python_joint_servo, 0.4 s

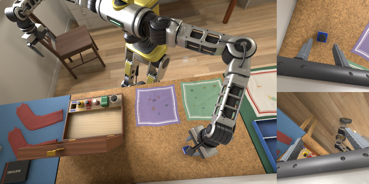R joints 130 68 -119 106 -74 94 -73, 400 -340 270, 0 0 -100, -95 -31 0, 110. L joints 89 105 -105 88 103 -64 -50, 301 583 93, 23 -14 -96, -49 -87 1, 53. Torso joints 404. Base. Camera 451 545 793, -26 -42 -87, -66 73 -16
right.servo_j([2.261, 1.182, -2.071, 1.853, -1.291, 1.645, -1.271])
right.gripper.move(0.110)
left.servo_j([1.547, 1.825, -1.829, 1.544, 1.803, -1.118, -0.874])
left.gripper.move(0.053)
torso.move(0.404)
base.move(0.000, 0.000, 0.000)

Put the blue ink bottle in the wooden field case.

right.servo_j([2.260, 1.181, -2.071, 1.852, -1.290, 1.645, -1.271])
left.servo_j([1.532, 1.799, -1.861, 1.530, 1.813, -1.071, -0.874])
